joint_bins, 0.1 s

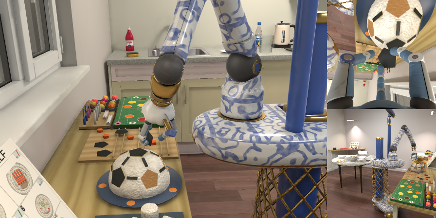R joints -38 23 9 124 -38 54 84, 364 152 165, 18 -46 -87, 97 -8 25, 44, tips 0 -26 145, 29 14 146, -29 14 146. Torso joints 577. Base. Camera 352 1041 536, -2 -95 -31, -100 3 -2

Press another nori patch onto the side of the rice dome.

119 134 126 119 134 131 155 53 128 128 128 128 128 128 128 128 128 128 128 128 128
